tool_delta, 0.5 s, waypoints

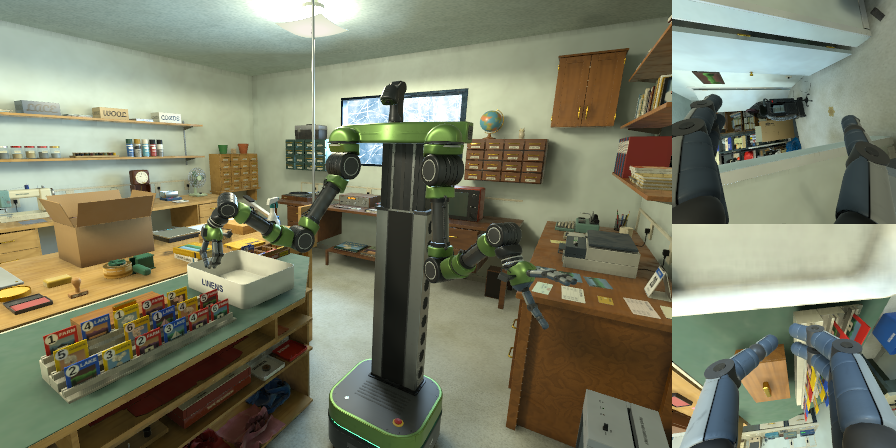R -470 436 1252, -7 97 -24, 83 -7 -55, 13, tips 0 -15 145, 12 14 147, -12 15 147. L 573 391 844, 33 31 -89, -11 95 29, 126, tips 0 75 145, 12 -74 147, -12 -74 147. Base. Camera 587, 0 22 98, 100 -1 0

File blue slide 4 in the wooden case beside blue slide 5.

R321607544499496501501t500499500i500500500m500500500 L500500500500500500500 B500500500
